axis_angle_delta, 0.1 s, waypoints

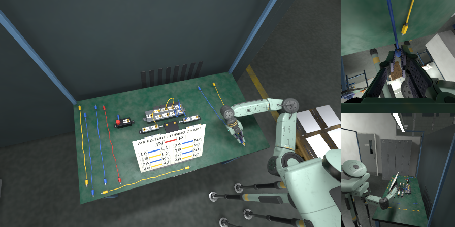R 456 100 88, -62 -40 -67, 19 -91 37, 12. Base. Camera 277 730 1189, 39 -18 -90, -27 -96 8

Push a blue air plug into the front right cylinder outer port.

position: 0.2 2.4 3.0; rotation: 0.45 -0.60 0.67 15.5; gripper: 0.0
